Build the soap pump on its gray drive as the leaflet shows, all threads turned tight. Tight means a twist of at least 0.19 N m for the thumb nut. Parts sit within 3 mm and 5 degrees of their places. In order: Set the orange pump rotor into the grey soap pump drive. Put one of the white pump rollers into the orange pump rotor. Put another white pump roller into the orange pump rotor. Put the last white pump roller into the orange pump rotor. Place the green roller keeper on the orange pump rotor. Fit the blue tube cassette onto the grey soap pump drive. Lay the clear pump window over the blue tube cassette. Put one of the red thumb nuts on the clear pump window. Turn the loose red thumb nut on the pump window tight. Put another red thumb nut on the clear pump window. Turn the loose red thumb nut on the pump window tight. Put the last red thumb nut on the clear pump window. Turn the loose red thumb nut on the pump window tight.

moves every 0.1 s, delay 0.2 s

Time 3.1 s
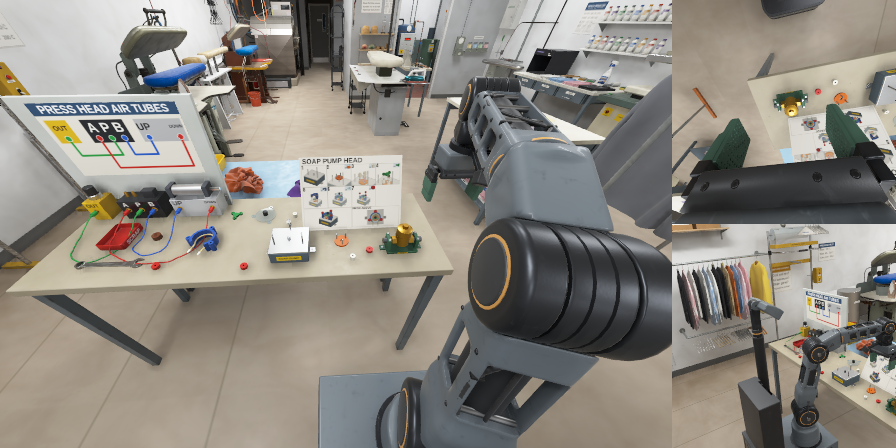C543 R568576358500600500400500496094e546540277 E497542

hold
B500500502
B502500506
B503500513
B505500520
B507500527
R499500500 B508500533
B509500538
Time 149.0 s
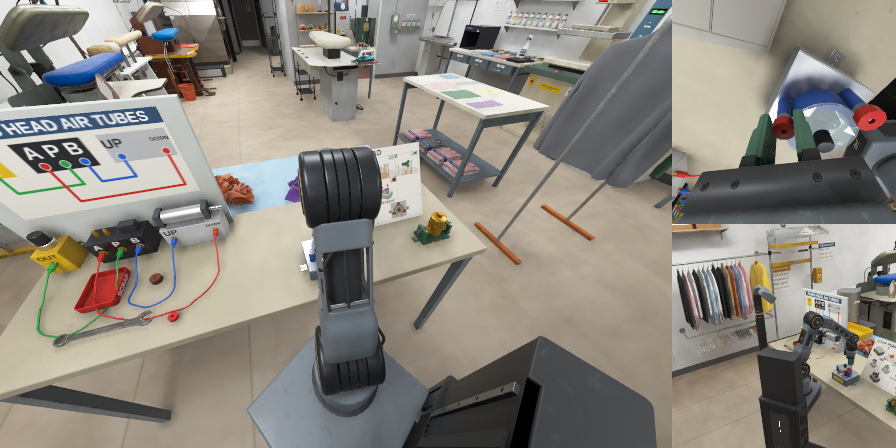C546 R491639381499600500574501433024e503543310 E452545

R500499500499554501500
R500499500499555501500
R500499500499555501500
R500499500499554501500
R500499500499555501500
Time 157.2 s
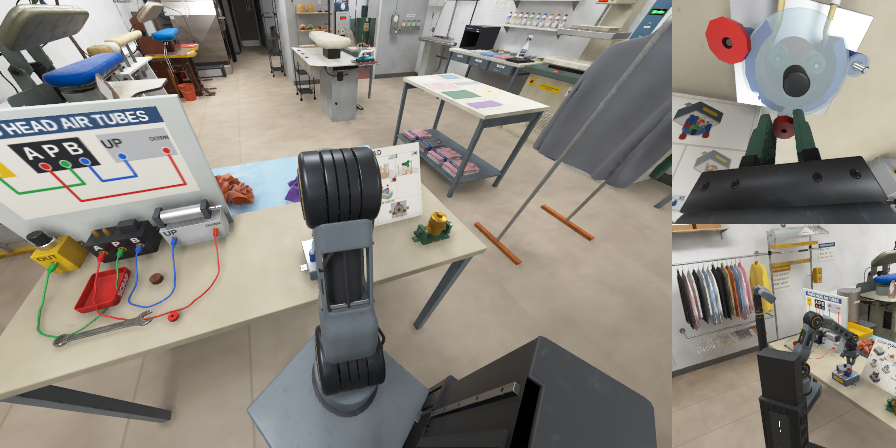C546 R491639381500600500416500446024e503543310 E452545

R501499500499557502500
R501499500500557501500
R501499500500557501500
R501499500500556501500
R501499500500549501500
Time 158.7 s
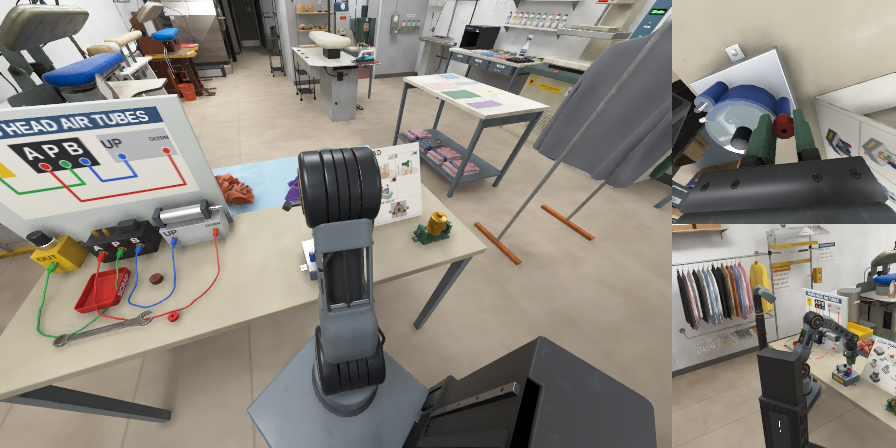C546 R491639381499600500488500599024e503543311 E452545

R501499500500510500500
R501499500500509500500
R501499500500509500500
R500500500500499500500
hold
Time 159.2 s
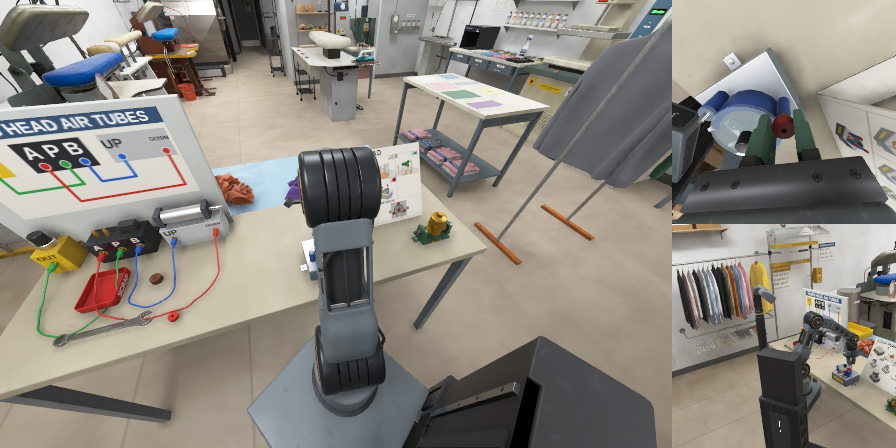C546 R491639381499600500503500600024e503543311 E452545

hold
hold
hold
R500500500500510500500
R500500500500519500500
R500500500500518500500
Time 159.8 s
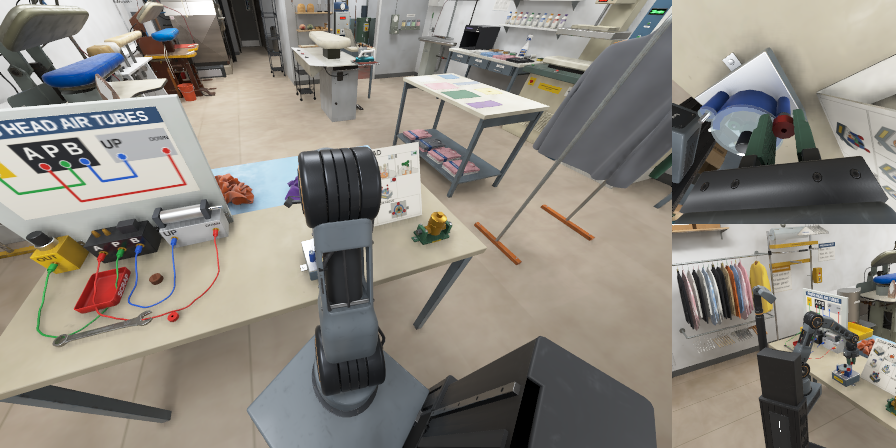C546 R491639381499600500503500600024e503543311 E452545

hold
hold
hold
R500500500500502500510
hold
hold
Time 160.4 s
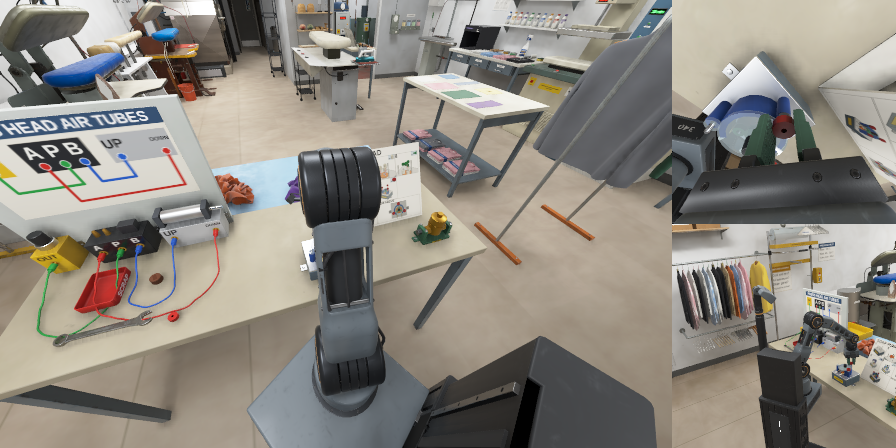C546 R491639381499600500520500598025e503543311 E452545

hold
hold
hold
R500494500
R499484499
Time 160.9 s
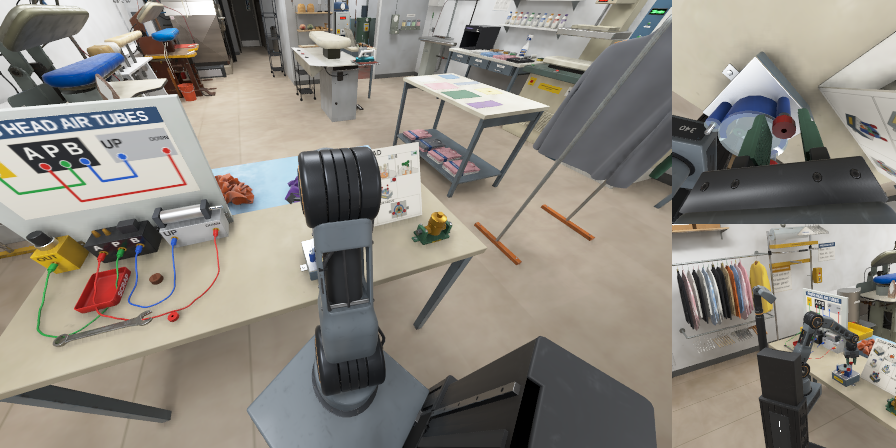C546 R491639381499600500522501598035e503543311 E452545

R489479493500498500500
R473482484500493500500
R460489477500486500510
R453495473500478500500
R452499471500473500500
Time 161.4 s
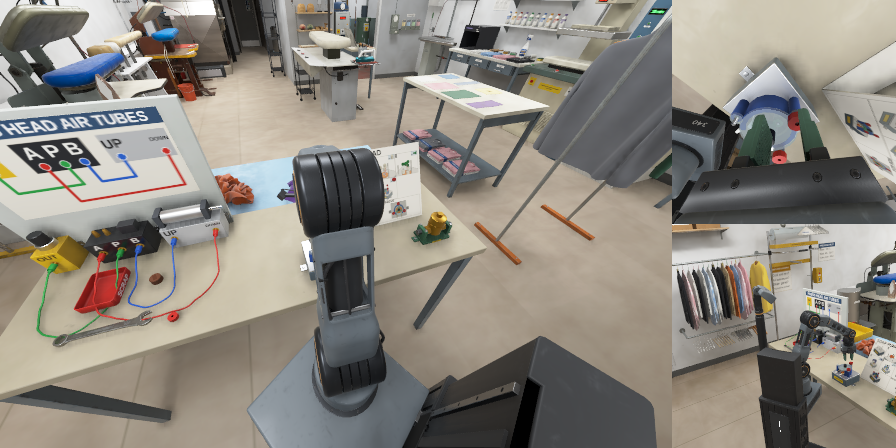C546 R484632377499600500515500599035e503542306 E452545

R451501470500471500500
R450502470500470500500
R450504471500470501500
R449506471499470501500
R450506471499471500500
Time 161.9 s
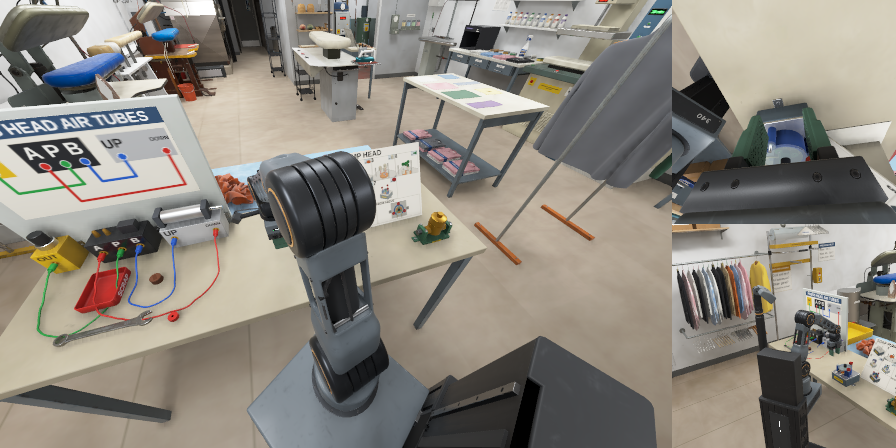C546 R458631362500600500467500594045e498540299 E452545

R450507471500470500500
R450508470500470501500
R450509470500470501500
R451510471500471500500
R450511472500470500500
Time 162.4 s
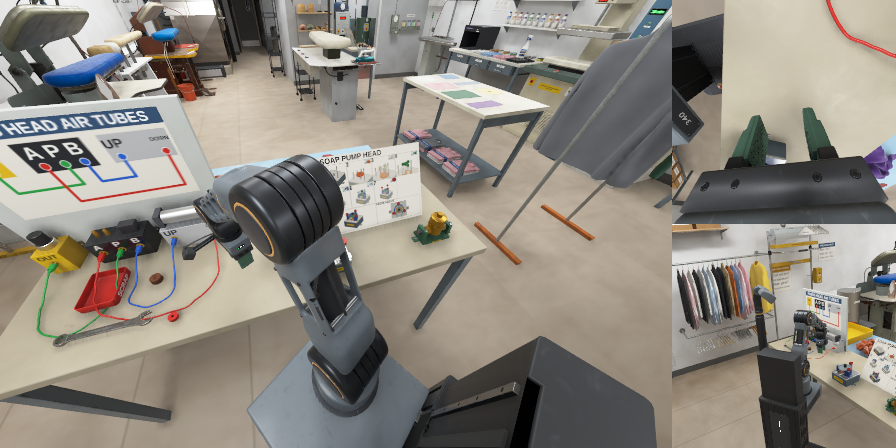C546 R432635347500600500424500565045e489542299 E452545

R451512472499470500500
R451514471499470501500
R451516471500470501500
R452518472500471500500
R454521473500472500500
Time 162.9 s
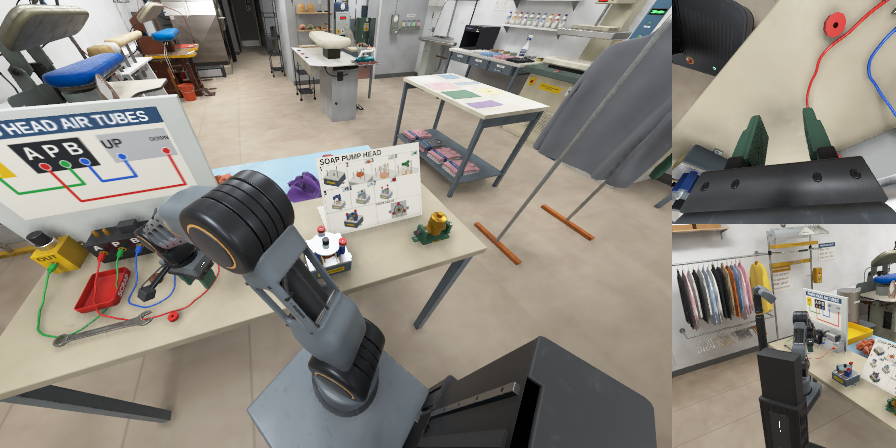C546 R407641333500600500401500517045e474548300 E452545

R459523477500476501500
R466524481500483501500
R476523487500491500500
R486522492
R494516497499499501500
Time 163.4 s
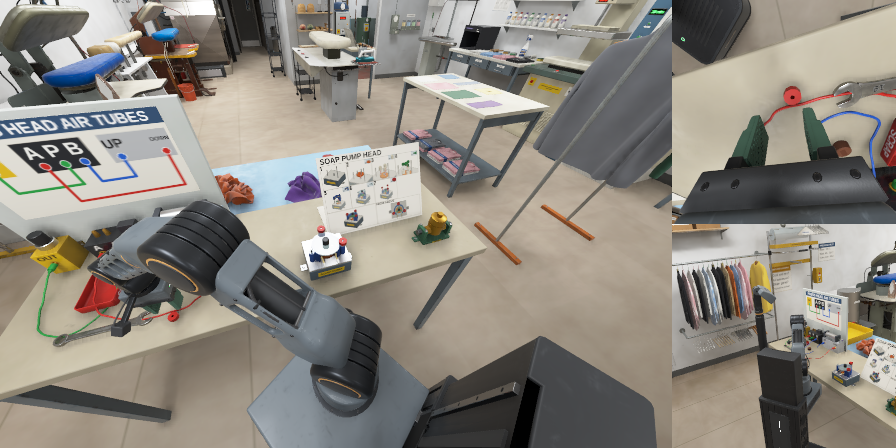C546 R386652321500600500403500477045e458558299 E452545

hold
hold
R500500500
hold
R501503498
R503508496
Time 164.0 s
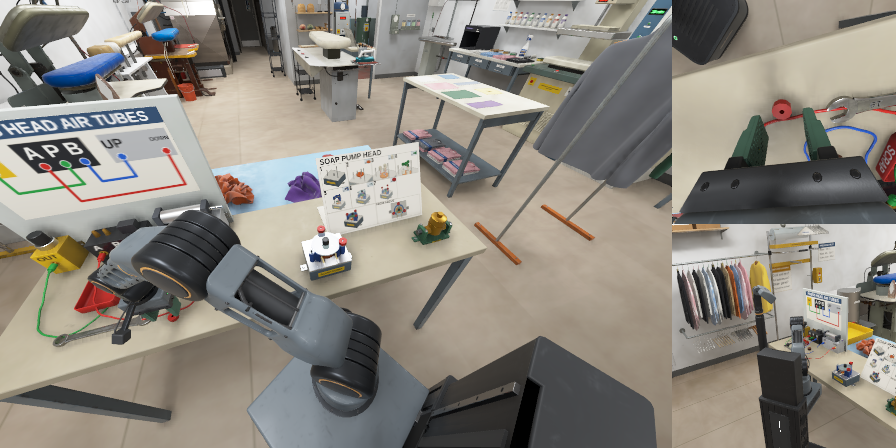C546 R384657320500600500403500476045e453563299 E452545

R503514495501499500500
R502518497
R502517498500499499500
R501513500
R500508500
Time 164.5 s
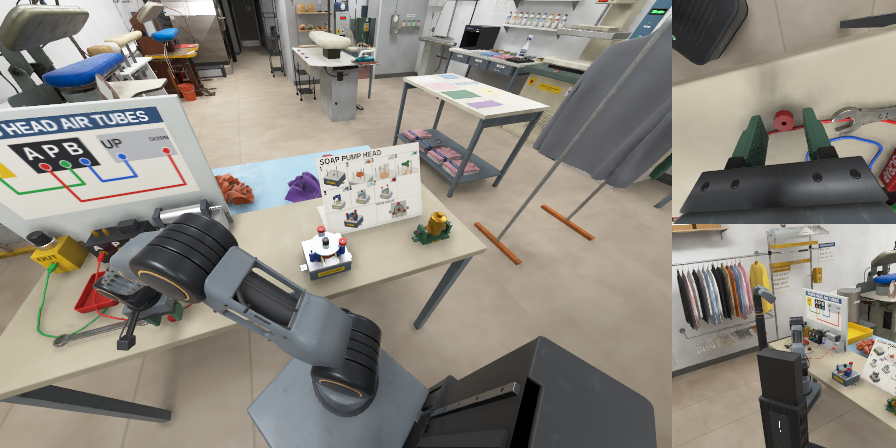C546 R385662318500600500403500475045e452564299 E452545

hold
hold
R500499500500500501470
hold
R500500500500500500500
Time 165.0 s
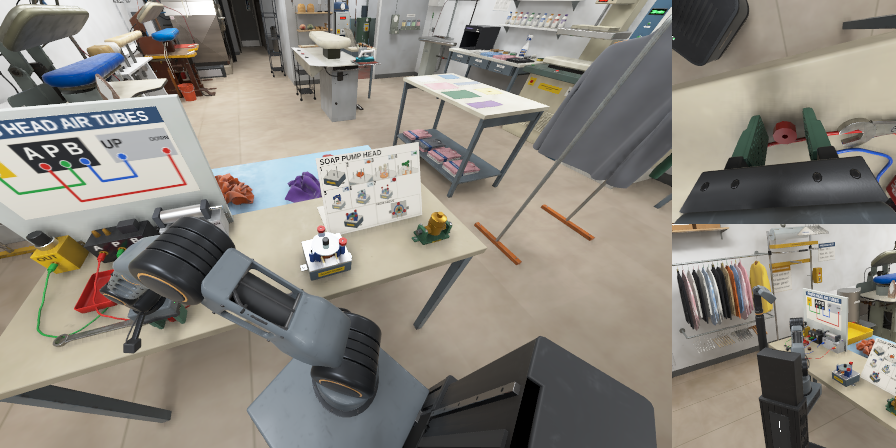C546 R385666318501600500403501474045e450566299 E452545

hold
hold
hold
hold
hold
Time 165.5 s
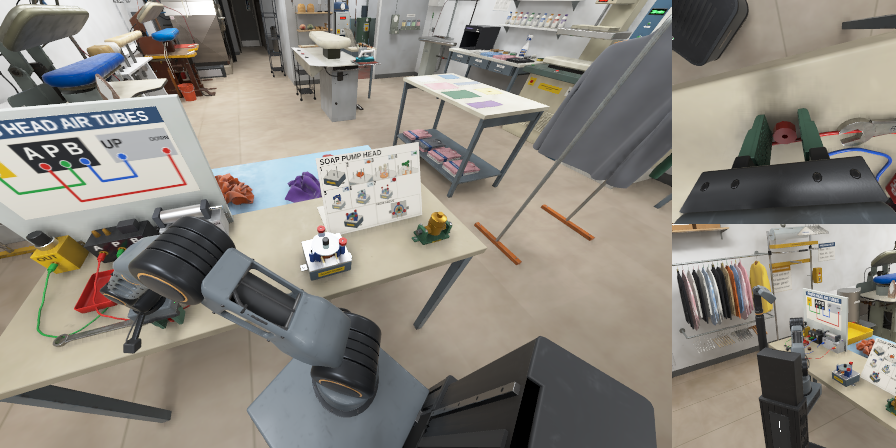C546 R385666318500600500403500474030e451565299 E452545

hold
hold
R501489500
R503477501500499500500
R512467505500495500500
R523464511500490500500
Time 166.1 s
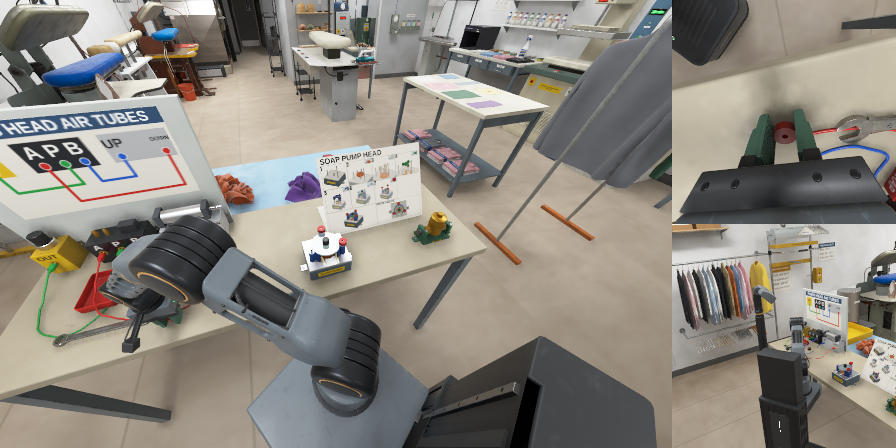C546 R385663318500600500403500474025e451565299 E452545

R535466516500484500500
R543470518500478499500
R548475520500475499500
R549478521500474499500
R550481522500474499500
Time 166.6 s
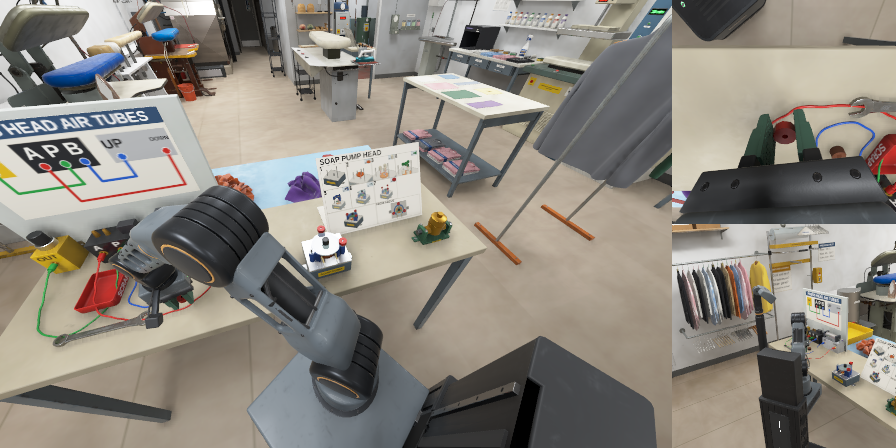C546 R401646325500600500414500449025e466552298 E452545

R551484522500474499500
R552486522500474499500
R551487522501475500500
R551488523501475500500
R553489523500474499500
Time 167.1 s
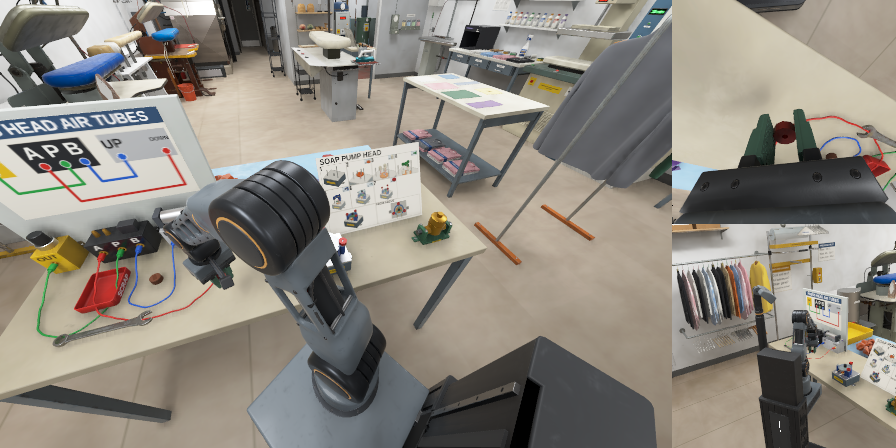C546 R427637335499600499446499416025e486542296 E452545

R553491523500474499500
R553492523501474499500
R553493523501474499500
R554495523500474499500
R553497523500475499500
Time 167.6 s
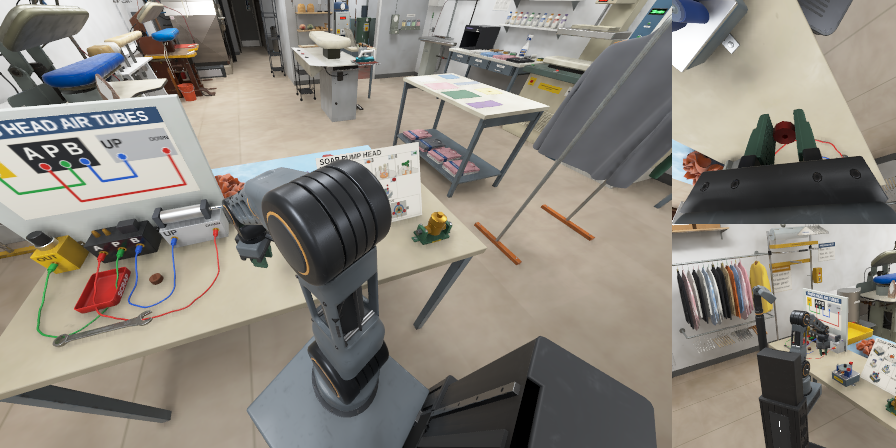C546 R454632347499600500489500401025e500539291 E452545

R551499523501477499500
R545502520501483499500
R537505517500490499500
R525509512500495499500
R515511507
